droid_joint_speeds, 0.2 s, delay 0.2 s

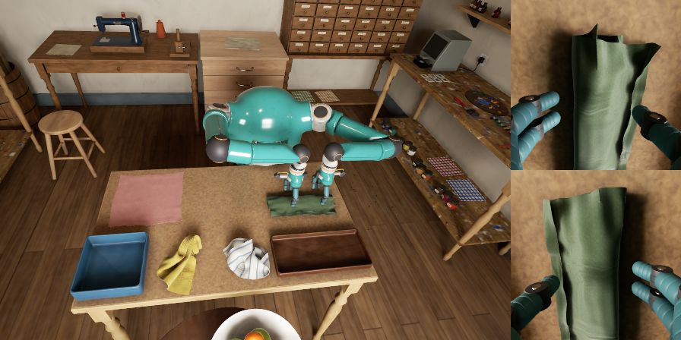R joints 131 35 -85 106 -76 80 99, 388 58 60, 0 0 -100, -100 1 0, 75, tips 0 -47 145, 12 46 147, -12 46 147. L joints 93 73 -49 132 -83 99 81, 388 183 62, 0 -1 -100, 100 0 0, 75, tips 0 47 146, 12 -46 147, -12 -46 147. Torso joints 371. Base. Camera 1192 -266 1000, -71 14 -69, 13 99 7

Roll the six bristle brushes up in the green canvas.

[-0.01, -0.01, -0.01, 0.05, -0.02, -0.02, 0.06, 0.41, 0.000, 0.015, 0.000, 0.000, -0.007, 0.000, 0.000, -0.007, 0.000, -0.04, 0.01, -0.01, 0.05, -0.03, -0.03, 0.03, 0.41, 0.000, -0.007, 0.000, 0.000, 0.007, 0.000, 0.000, 0.007, 0.000, 0.000, 0.000, 0.000, 0.00]
